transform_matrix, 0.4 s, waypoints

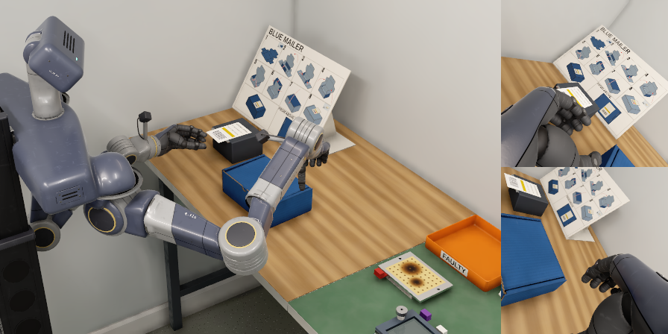R 579 -209 197, 10 10 -99, 70 70 14, 73, tips 15 3 125, 21 90 126, 4 91 125, -13 91 122, -27 89 109. L 484 149 142, 84 -47 -26, -49 -87 0, 36, tips 15 -21 124, 21 -72 125, 4 -73 125, -12 -73 121, -27 -75 110. Base. Camera -377 -1495 1221, 45 72 -53, 85 -53 0
right matrix: -0.712 0.695 0.099 0.579 0.702 0.704 0.103 -0.209 0.002 0.143 -0.990 0.197; gripper: 0.073; thumb: 0.015 0.003 0.125; index: 0.021 0.090 0.126; middle: 0.004 0.091 0.125; ring: -0.013 0.091 0.122; little: -0.027 0.089 0.109
left matrix: 0.226 -0.490 0.842 0.484 -0.126 -0.872 -0.473 0.149 0.966 0.001 -0.259 0.142; gripper: 0.036; thumb: 0.015 -0.021 0.124; index: 0.021 -0.072 0.125; middle: 0.004 -0.073 0.125; ring: -0.012 -0.073 0.121; little: -0.027 -0.075 0.110
base: 0.000 0.000 0.000

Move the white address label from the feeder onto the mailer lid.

right matrix: -0.711 0.696 0.098 0.579 0.703 0.704 0.104 -0.209 0.004 0.143 -0.990 0.197; middle: 0.004 0.092 0.125; ring: -0.013 0.092 0.122; little: -0.027 0.092 0.108
left matrix: 0.229 -0.433 0.872 0.488 -0.479 -0.830 -0.286 0.172 0.847 -0.352 -0.398 0.136
